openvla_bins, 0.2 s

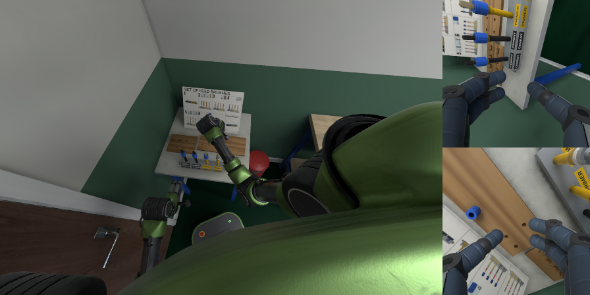R -23 -55 895, -3 43 90, -67 66 -33, 31, tips 0 -25 145, 12 23 146, -12 23 147. L -207 201 728, 5 -31 95, -4 95 31, 26, tips 0 22 145, 12 -21 147, -12 -21 147. Base. Head -22 60. Camera 924, 0 -50 -87

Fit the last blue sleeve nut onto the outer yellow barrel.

146 115 160 125 128 122 63 128 128 128 128 128 128 128 128 128 128 128 128 128 128 128 52 128 128 128 128 128 128 128 128 128 128 128 128 128 128
